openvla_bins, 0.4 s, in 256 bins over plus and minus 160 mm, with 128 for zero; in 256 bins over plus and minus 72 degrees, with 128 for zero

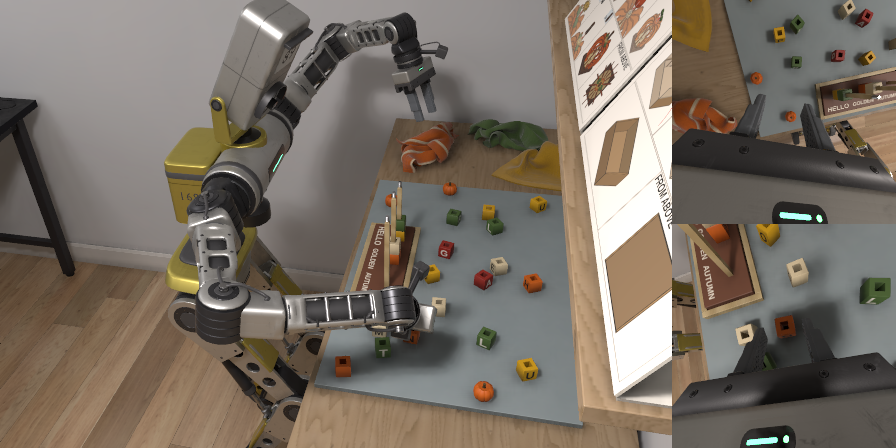R 149 191 1327, 23 25 94, 95 15 -27, 47. L 218 -274 1635, 33 87 36, -60 49 -63, 47. Base. Camera 1027, -4 -81 -59

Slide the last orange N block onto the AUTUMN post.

132 140 151 127 128 128 109 128 128 128 128 128 128 109 128 128 128
